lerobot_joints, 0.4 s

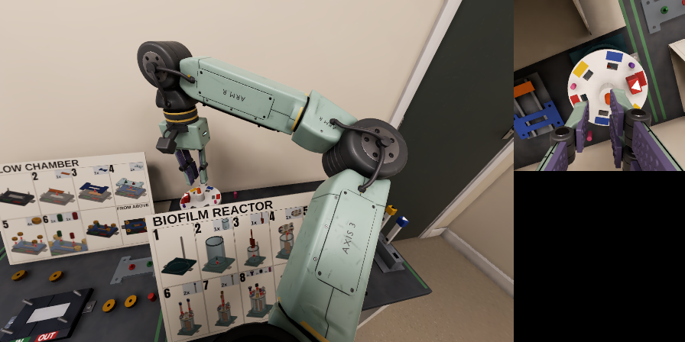R joints 39 116 -63 104 -57 107 -92, 598 151 265, 1 0 -100, 19 98 0, 20. Torso joints 598. Base. Camera 243 0 543, 80 0 -60, 0 -100 0
{"j1.pos": 38.7, "j2.pos": 116.1, "j3.pos": -63.0, "j4.pos": 104.5, "j5.pos": -56.9, "j6.pos": 106.6, "j7.pos": -92.3, "grip.pos": 16, "t1.pos": 598.4, "forward.pos": 0.0, "left.pos": 0.0, "turn_left.pos": 0.0}

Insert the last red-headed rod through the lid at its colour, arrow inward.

{"j1.pos": 58.5, "j2.pos": 117.2, "j3.pos": -60.7, "j4.pos": 108.0, "j5.pos": -54.2, "j6.pos": 105.8, "j7.pos": -72.7, "grip.pos": 22, "t1.pos": 598.7, "forward.pos": -0.1, "left.pos": -0.1, "turn_left.pos": 0.0}
